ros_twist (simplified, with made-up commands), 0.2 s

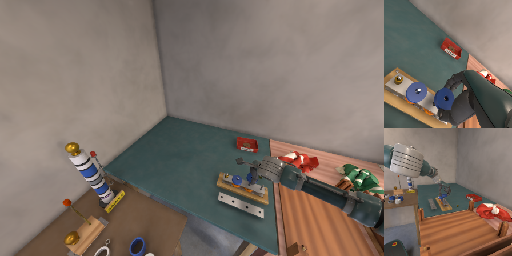R 519 -313 888, 0 0 -100, 91 -42 0, 44, tips 15 15 124, 24 74 126, 6 74 125, -10 42 56, -22 41 51. Base. Camera 140 -6 1453, 82 -1 -57, -2 -100 0

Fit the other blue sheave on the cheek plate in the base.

twist: {linear: {x: -0.015, y: 0.012, z: -0.043}, angular: {x: 0.00, y: 0.00, z: 0.00}}
gripper: {position: 0.029}
thumb: {thumb_x: 0.000, thumb_y: 0.000, thumb_z: 0.000}
index: {index_x: 0.000, index_y: 0.000, index_z: 0.000}
middle: {middle_x: 0.000, middle_y: 0.000, middle_z: 0.000}
ring: {ring_x: 0.000, ring_y: 0.000, ring_z: 0.000}
little: {little_x: 0.000, little_y: 0.000, little_z: 0.000}
cmd_vel: {linear: {x: 0.000, y: 0.000}, angular: {z: 0.00}}
